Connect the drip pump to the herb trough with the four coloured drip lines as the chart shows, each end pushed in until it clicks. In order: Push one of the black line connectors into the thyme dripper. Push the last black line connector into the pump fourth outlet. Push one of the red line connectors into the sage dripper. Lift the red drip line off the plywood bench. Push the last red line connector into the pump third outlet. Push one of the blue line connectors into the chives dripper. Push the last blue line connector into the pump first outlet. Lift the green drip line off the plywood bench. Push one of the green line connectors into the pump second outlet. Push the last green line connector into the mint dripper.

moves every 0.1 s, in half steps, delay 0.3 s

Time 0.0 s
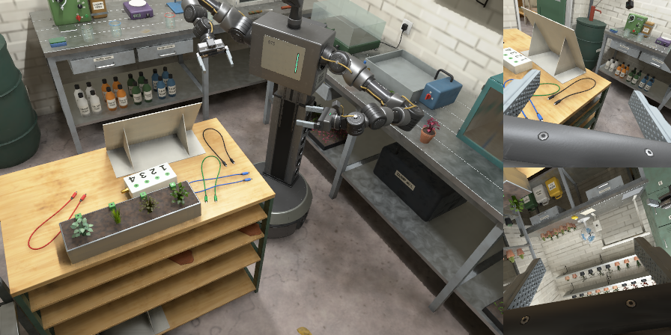C544 R475715616537539416593487535110e418665725 L563737574410517539541505591110e678738586

hold
R498496500498500502500
R498488498497498507500e499502506
R496474499496494513500e500504512
R492460499494492521500e501502518
R493448507490488534500e503500526
R499444518490482545500e505500528
R504448534493476552500e505502530
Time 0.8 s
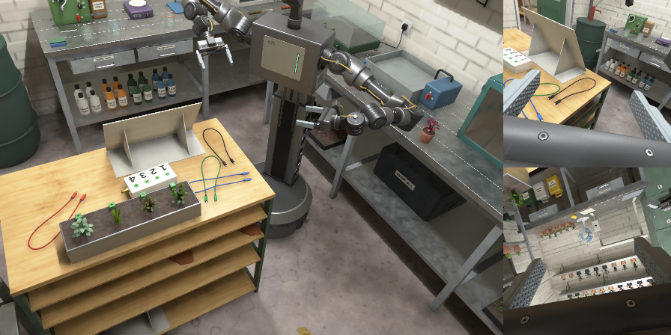C544 R475713616537539416593492537110e418665726 L563737574410517539541505591110e678739586

R506458546498474557500e505502528
R498472557503476562500e504502524
R485486564508478564500e504504520
R468492569512482565500e503502518
R449492575512486565500e504506520
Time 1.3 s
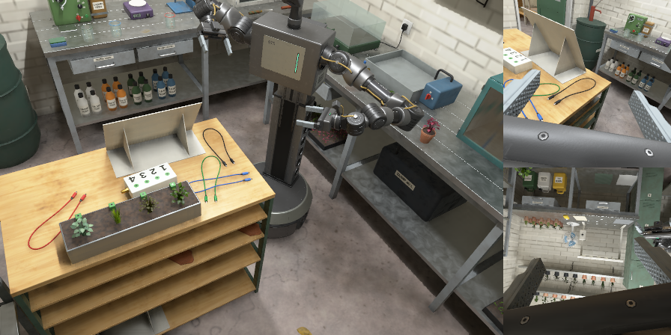C544 R474700622534547419581529551110e419666733 L563737574410517539541505591110e678738586

R433486579512492563500e502508524
R421480582509498561500e500510524
R417476566504498552500e495520517
R418478540497494541500e486532511
R426488506494490523500
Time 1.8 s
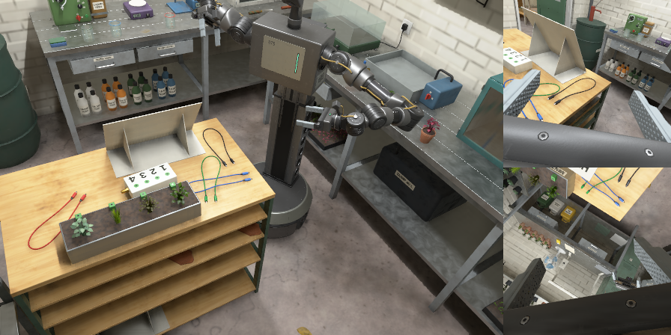C544 R463696642510568427543563565110e419668739 L563737574410517539541505591110e678739586

R437500477494486509500
R451508468494488501500
R466510472496494499500
R481506483
hold
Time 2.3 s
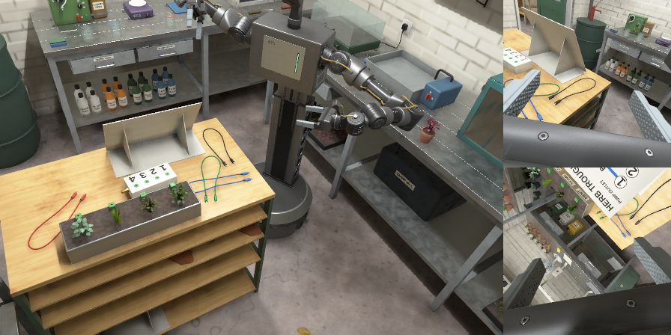C544 R446693647499566425522573564110e416677742 L563737574410517539541505591110e678738586

hold
hold
hold
R497496494500500498460 L500498500506498497500
R497488486499502496460 L502494498513496492500
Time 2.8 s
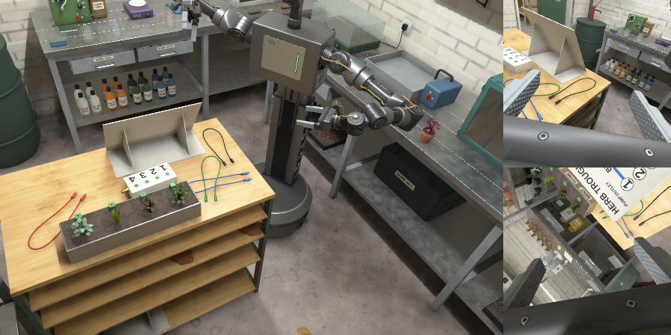C544 R442694643501565424521574564110e414681742 L563737574410517539541505591110e678738586

R496476468500508490460 L505492495524492485500
R498464447499512482460 L507492493535488479500
R508458423499518474460 L511494492548484473500
R519460405500524465460e513442428 L512492490553482470500
R533472394499528462467e517442417 L516494485557480467500
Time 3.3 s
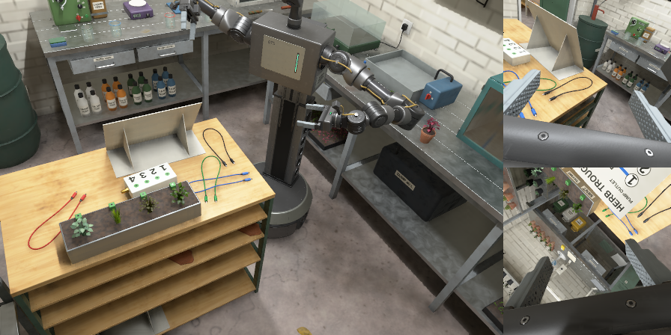C544 R441691639502565424527573563083e414678739 L563735573409519538537491593110e678737586

R546488394499528462500 L517496483557478467500
R556508398499526464500 L519496484557478469500
R562528403500524465500 L519496484556476471500
R565546411498522466500 L523496482556474471500
R566560419498522468500e511498415 L523498480556474471500
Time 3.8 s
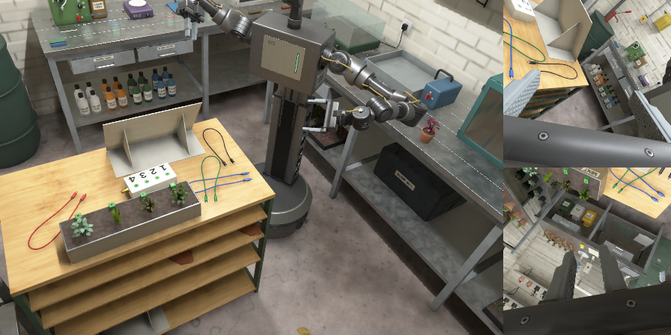C544 R448684615505564423560560554028e418665720 L567734570409526533512442580110e680733587

R567574431499520470500e511504417 L525498479556474471500
R564584439501518471500e509512419 L525498479556472473500
R562594448501516473500 L529500478556470473500
R557600457500516476500 L529502478556470473500
R553606466500514478500 L526502477556470475500
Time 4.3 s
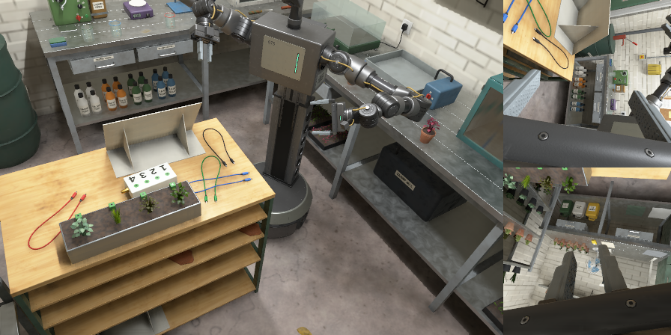C544 R465698594508562422583540540028e421662697 L573733565410534527480412542110e683728589

R548610473500512480500 L526502477555470476500
R543614478501512482500e503552430 L526504477555468476500
R539616483501512482500e504558432 L527502479555466478500
R535618490501512482500e503568436 L527504479555464478500
R533618494501510482500e501580441 L527504481555464478500
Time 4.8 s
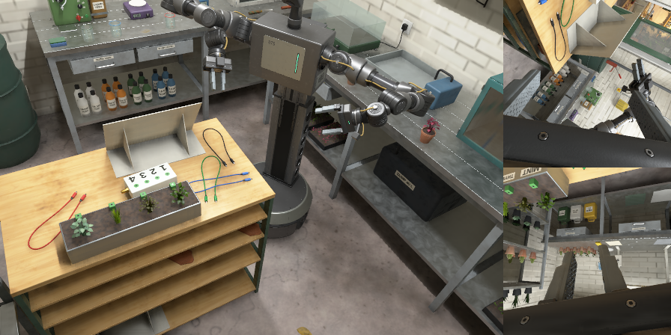C544 R478724584510561422593521529028e422671677 L580734559411541522456411488110e685723591

R530620499501510484500 L523506482555464480500
R524618500501508486500 L521504482553462480500
R523620504502508487500 L521506482552462482500
R521622506500508488500 L519504484552460482500
R520622511500506490500e492624491 L518506487554460482500
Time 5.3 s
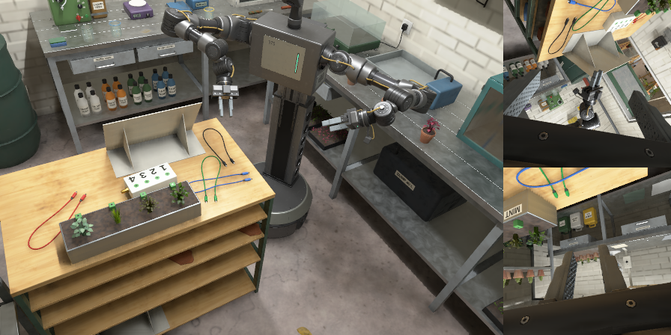C544 R487754582512561421598507520028e423689661 L586735554414548516454439436110e686720592

R517618513501504494500 L514506489552460484500
R513610514 L512508490546462485500
R510594512 L511508492539468489500
R506566509 L509504494527478493500
R503540506 L506504497515486495500
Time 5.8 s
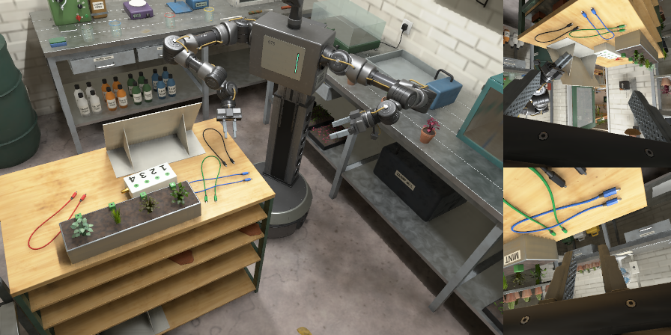C544 R491781583513561422599499515028e422718656 L590736550416554510474478406110e686719591

R502518502 L504504499508494497500
hold
L500500500500500500500
hold
R500500502
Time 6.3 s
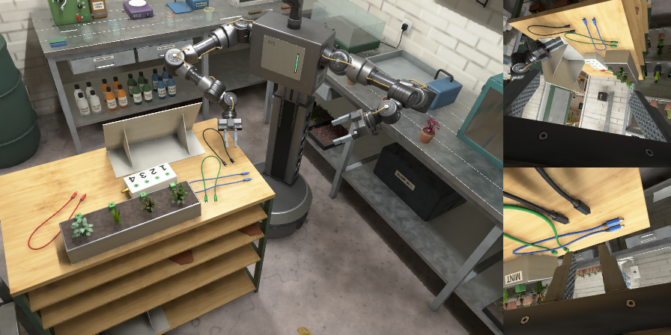C544 R493797585513561421599498515028e422736660 L592738549419557508491500400110e686719591

hold
hold
R502508498500500500505
R503518493
R504536489502498500500
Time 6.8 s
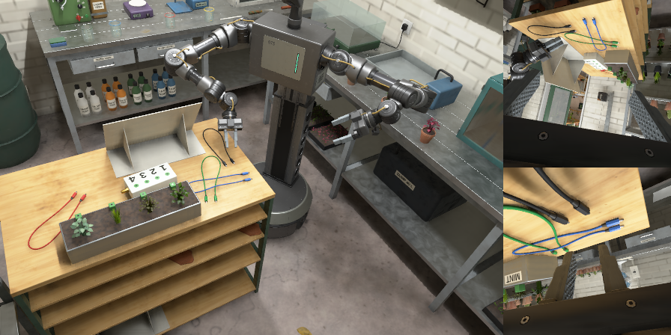C544 R493797585513561421599498515028e422737661 L592738549418557507491500400110e686719591

R505550485504498501500e516526489
R505556485e518528489
R506550487502498502500
R503542493
R502530498
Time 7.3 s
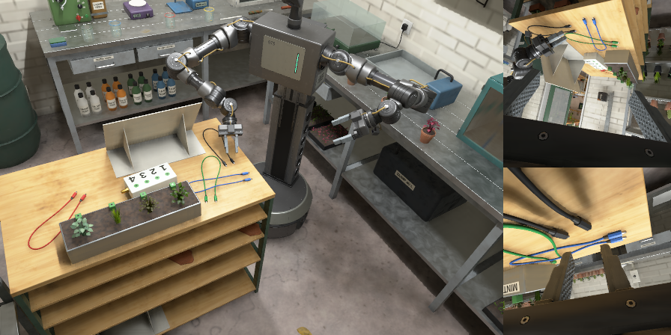C544 R494805583513562423599499516033e424741660 L592738549419557507491500400110e686719591

R500518500
R500510500
hold
R500502500
hold
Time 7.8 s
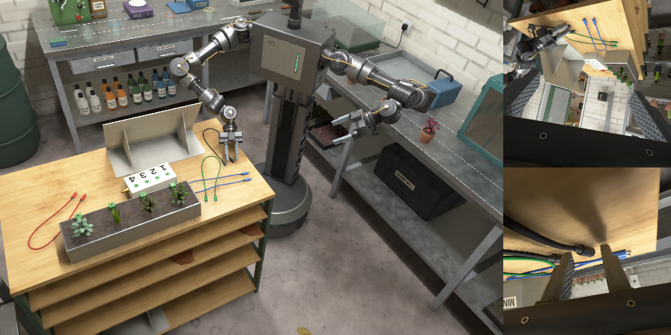C544 R495813581513563423599499516033e426747659 L592738549418557507491500400110e686719591

R500500500500500500467
hold
hold
hold
hold
hold
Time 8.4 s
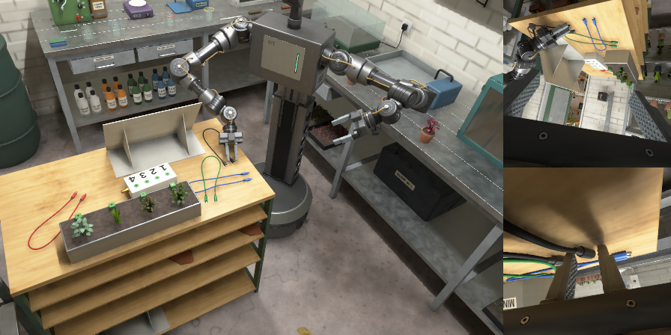C544 R495814581513563423599499516019e427747659 L592738549418557507491500400110e686719591

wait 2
R500494502
R498482502 L500498500500500500460
R498460500 L498498500500500500460
R498440498 L496494499500500500460
R495416497 L493490493
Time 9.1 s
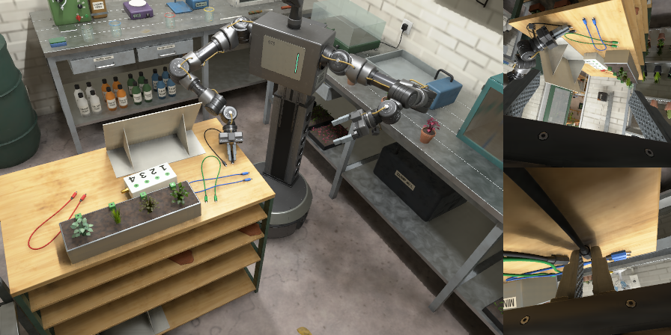C544 R495813581513563423599499516011e427747659 L592738549418557507491500400110e686719591

R493398495e492408477 L488484488500500500460
R491386496502502498500 L473476487500498498460e461518456
R493382495 L455466488499498494469e447506447
R491380496501502496500 L432460494499498492500e437488436
R491378496501502496500 L411460504501498492500e433474435
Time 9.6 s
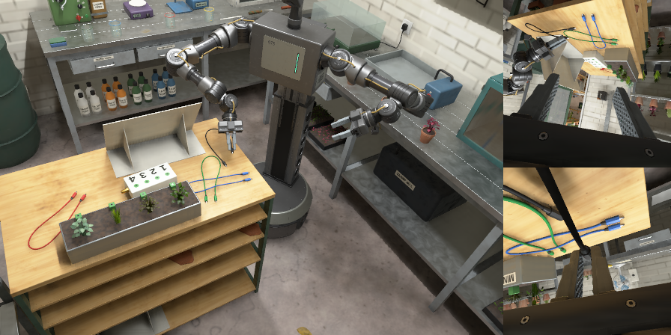C544 R494797581514562423599499516011e424734657 L591736548418557507491500400067e683722588

R489378496503502493500 L396466519500498490500e431466444
R491378496503504493500 L390476534498496490500e436462451
R491378496502504491500 L391490547499496492500e440464460
R493378495501504492500 L392502554499496494500e443464464
R491376496501502492500 L395512558499498494500e439460466
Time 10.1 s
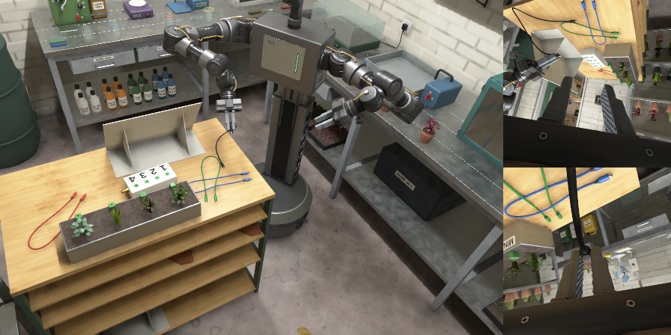C544 R491764579515563423599494514011e424705655 L570727548423563506493501400036e667719573

R491378496501502492500 L398522564501498494500e433468466
R491380496502502491500 L402532565501498494500e416482465
R491378494502504489500 L405540568501498494500
R491380494500504490500 L413550567499498494500
R493380495500504490500 L417558566499498496500
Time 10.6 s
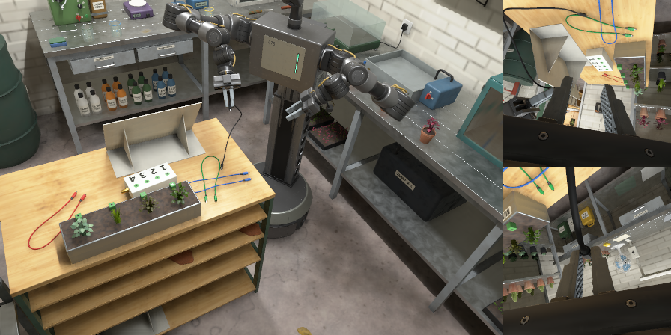C544 R489733578517562424598487512011e425683662 L544729562427568503496500400036e651710563

R493378495501504492500 L421566567499498496500
R493380495502504491500 L427572566499498494500e403506483
R493388495501502492500 L437582565501498494500e409510490
R493396497501502494500e512472510 L444586559499498494500e410524496
R491410496e525460516 L450594558499498496500e411548500
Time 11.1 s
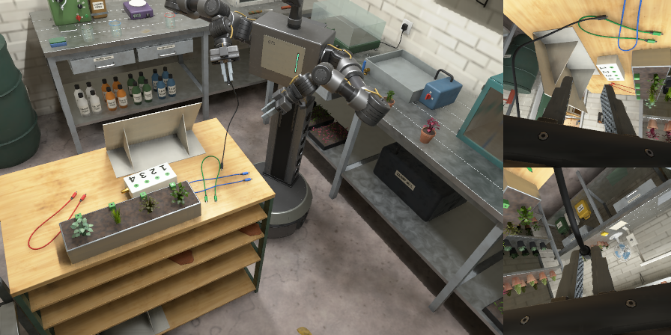C544 R487703577520562424597478508011e428668670 L522743578431572502498500400036e625711555

R487432496e526462520 L457600553499498496500
R479456496 L465606551501498496500
R469482500 L472606546499498496500
R459506499 L479602539499500496500
R457520500 L485588531500500498500
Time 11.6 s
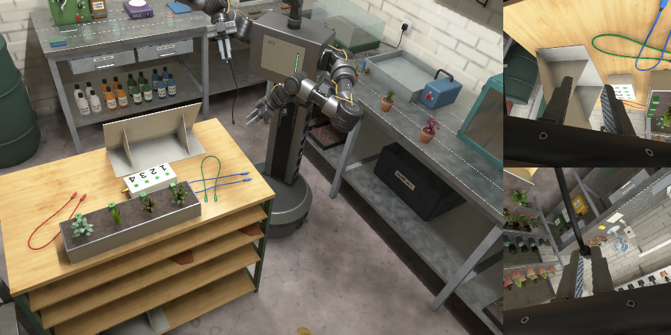C544 R485680576522561424596475507011e434657675 L508767593434575500500500400036e602720554

R467522500 L492566522
R482514499 L496542513
R494506501 L501518506
hold
hold
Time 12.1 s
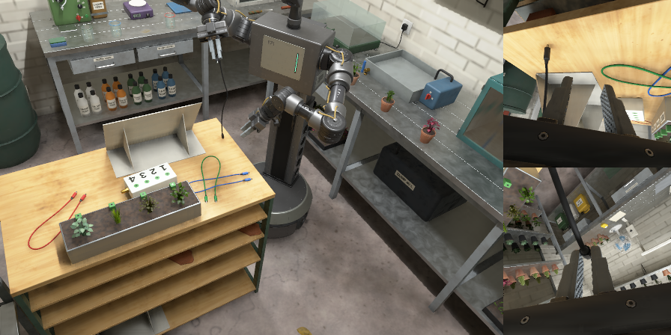C544 R476682576522561424596475507011e430660677 L504788601436577500500500400036e593739558

hold
hold
L500500500
L500500500
hold
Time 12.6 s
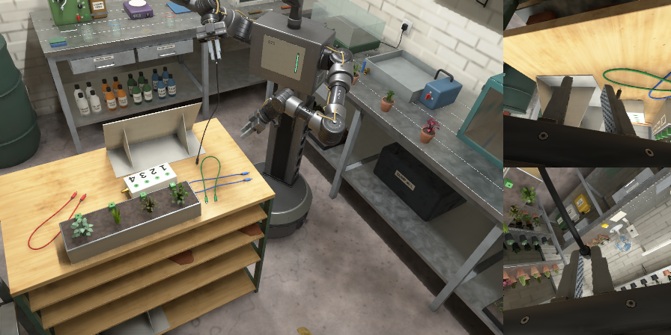C544 R475683576521561424597475507011e429661678 L504790602435576500500500400036e593741559

hold
hold
hold
hold
hold
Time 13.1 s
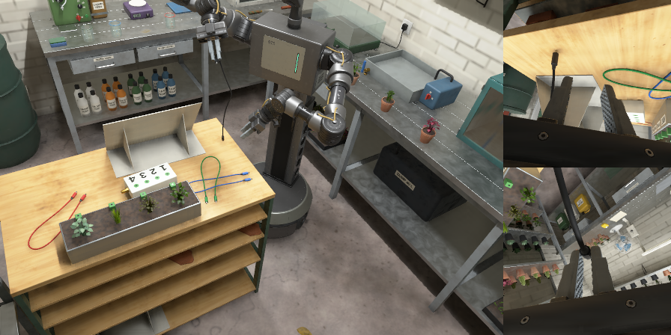C544 R475683576521561424597475507011e429661677 L504790601435576500500500400036e593742559

hold
hold
hold
hold
hold
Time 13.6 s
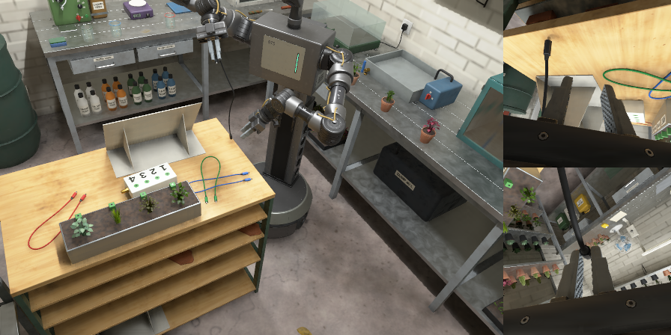C544 R475683576521561424597475507011e429661677 L504790602435576500500500400036e593742559

hold
hold
hold
hold
hold
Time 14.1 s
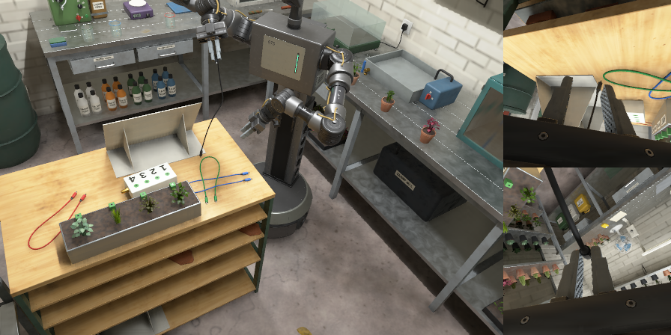C544 R475683576521561424597475507011e429661677 L504790602435576500500500400036e593742559

hold
hold
hold
hold
hold
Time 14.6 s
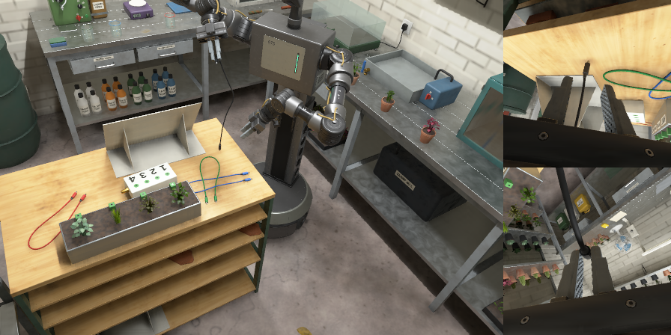C544 R475683576521561424597475507011e429661678 L504790602435576500500500400036e593742559

hold
hold
hold
hold
hold
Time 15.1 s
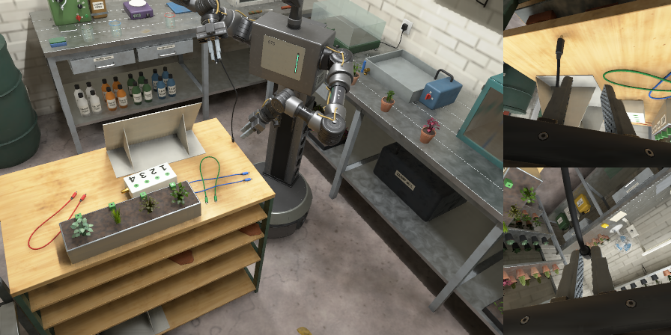C544 R475683576521561424597475507011e429661678 L504790602435576500500500400036e593742559

hold
hold
hold
hold
hold
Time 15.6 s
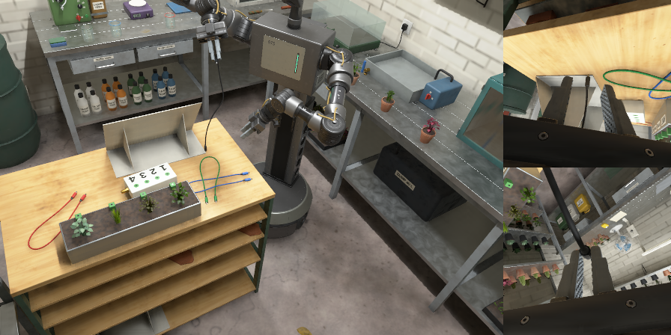C544 R475683576521561424597475507011e429661677 L504790602435576500500500400036e593742559

hold
hold
hold
hold
hold
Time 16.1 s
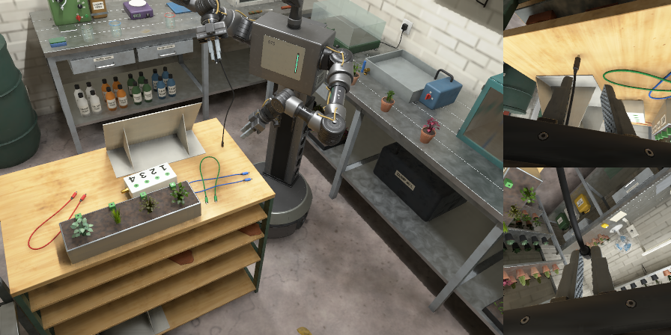C544 R475683576521561424597475507011e429661677 L504790602435576500500500400036e593742559

hold
hold
hold
hold
hold
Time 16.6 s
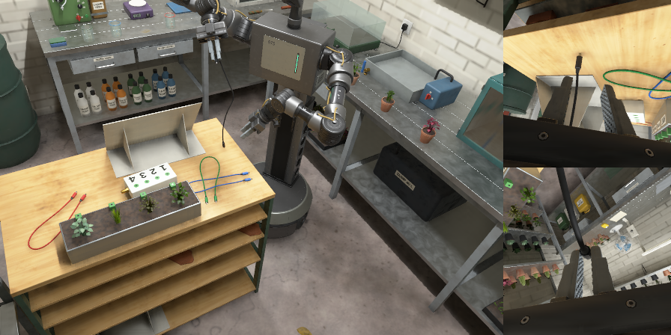C544 R475683576521561424597475507011e429661677 L504790602435576500500500400036e593742559

hold
hold
hold
hold
hold
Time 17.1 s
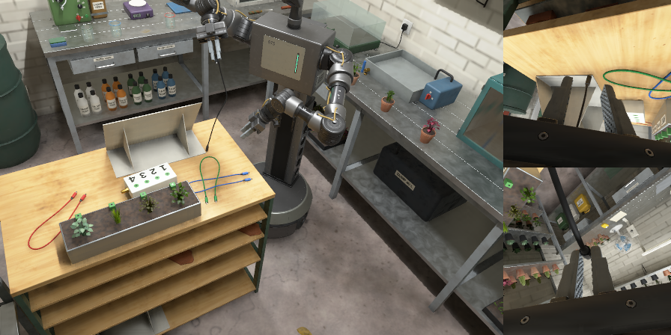C544 R475683576521561424597475507011e429661677 L504790602435576500500500400036e593742559

hold
hold
hold
hold
hold
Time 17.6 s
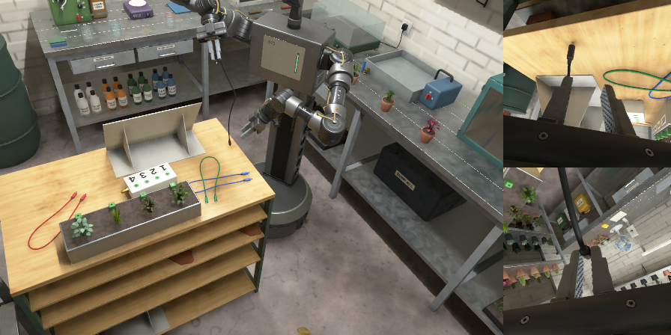C544 R475683576521561424597475507011e429661677 L504790602435576500500500400036e593742559

hold
hold
hold
hold
hold
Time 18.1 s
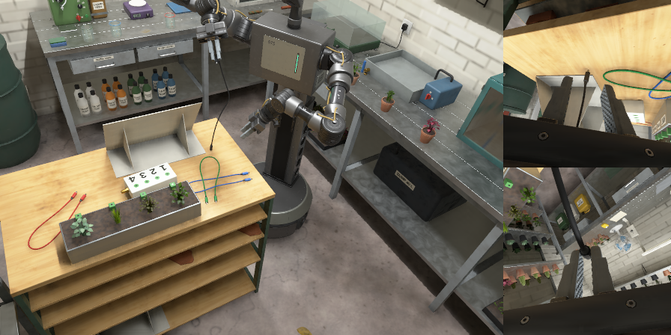C544 R475683576521561424597475507011e429661677 L504790602435576500500500400036e593742559

hold
hold
hold
hold
hold
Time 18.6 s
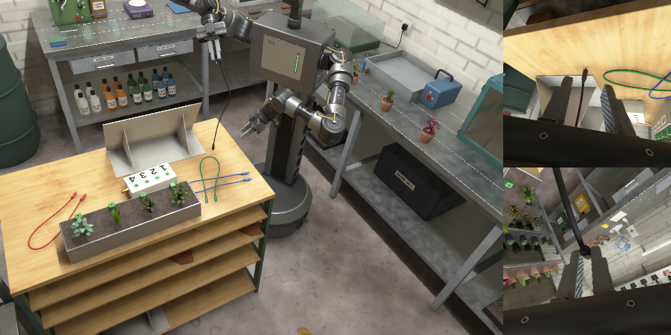C544 R475683576521561424597475507011e429661677 L504790602435576500500500400036e593742559

hold
hold
hold
hold
hold
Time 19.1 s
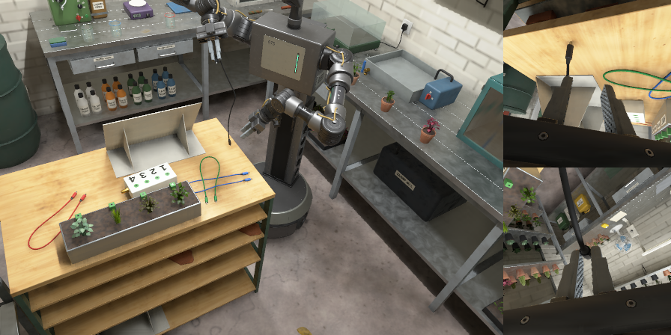C544 R475683576521561424597475507011e429661677 L504790602435576500500500400036e593742559

hold
hold
hold
hold
hold
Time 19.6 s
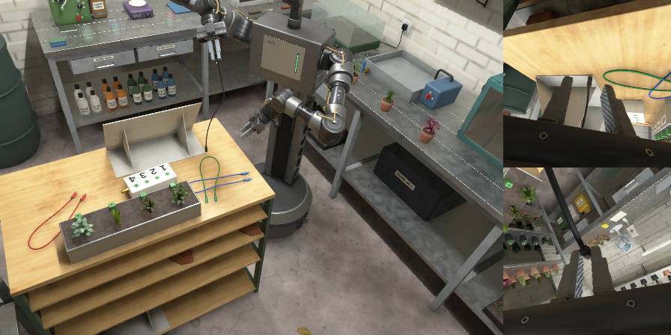C544 R475683576521561424597475507011e429661677 L504790602435576500500500400036e593742559

hold
hold
hold
hold
hold
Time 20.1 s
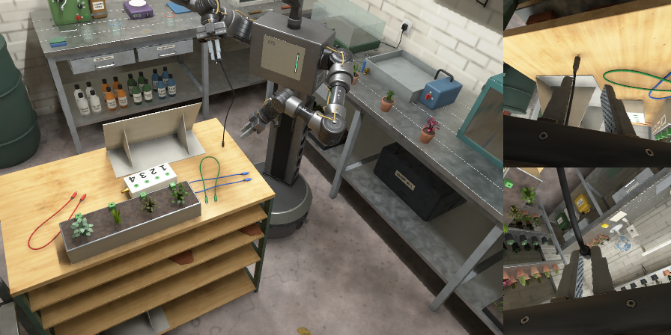C544 R475683576521561424597475507011e429661677 L504790602435576500500500400036e593742559

hold
hold
hold
hold
hold
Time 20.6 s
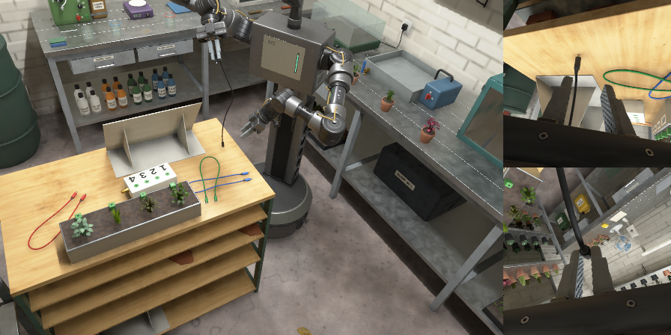C544 R475683576521561424597475507011e429661677 L504790602435576500500500400036e593742559

hold
hold
hold
hold
hold
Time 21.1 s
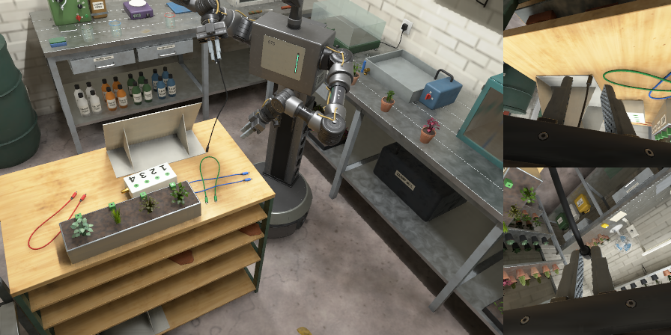C544 R475683576521561424597475507011e429661677 L504790602435576500500500400036e593742559

hold
hold
hold
hold
hold
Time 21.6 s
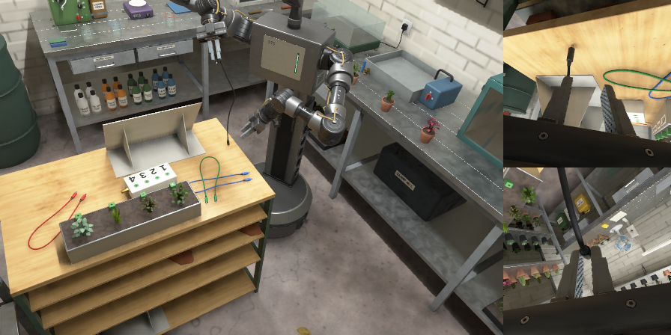C544 R475683576521561424597475507011e429661677 L504790602435576500500500400036e593742559

hold
hold
hold
hold
hold
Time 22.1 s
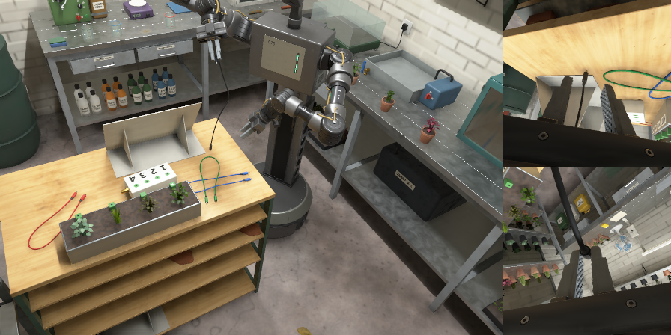C544 R475683576521561424597475507011e429661677 L504790602435576500500500400036e593742559

hold
R500502500
R500506500
R500510500
R500510500
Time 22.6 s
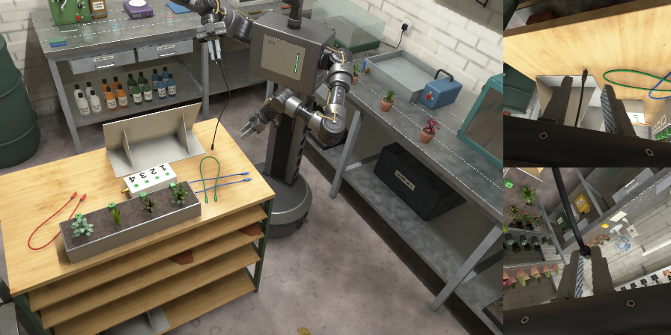C544 R475683576521561424597475507011e429661677 L504790602435576500500500400036e593742559

R500510500
R500508502
R500506502
hold
hold
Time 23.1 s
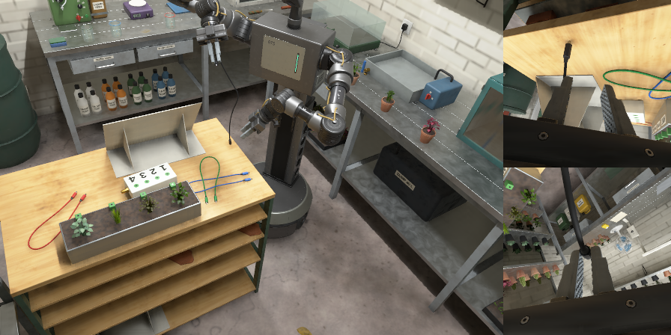C544 R475685576521561424597475507011e428662677 L504790601435576500500500400036e593742559

hold
hold
hold
hold
hold
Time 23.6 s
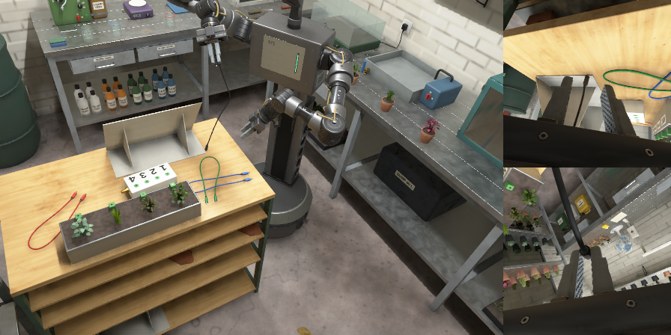C544 R475686576521561424597475507011e428662677 L504790602435576500500500400036e593742559

hold
hold
hold
hold
hold
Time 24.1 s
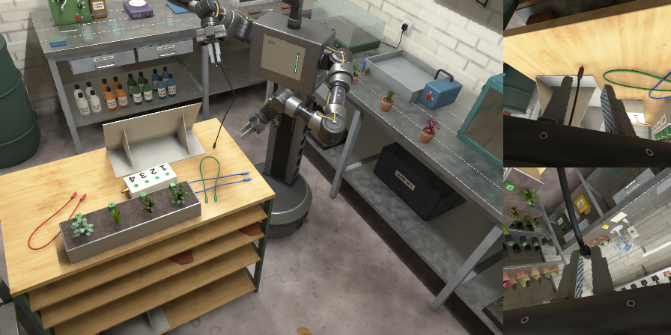C544 R475686576521561424597475507011e428662677 L504790602435576500500500400036e593742559

hold
hold
hold
hold
hold
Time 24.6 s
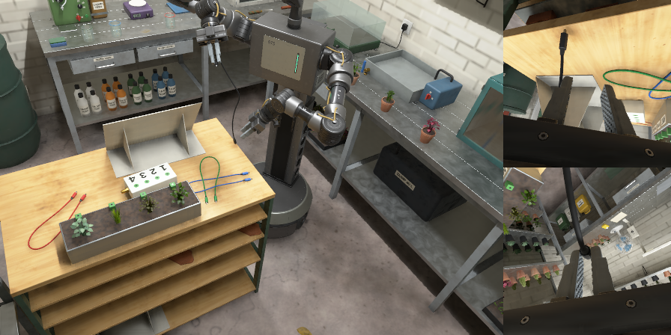C544 R475686576521561424597475507011e428662677 L504790602435576500500500400036e593742559

hold
hold
hold
hold
hold
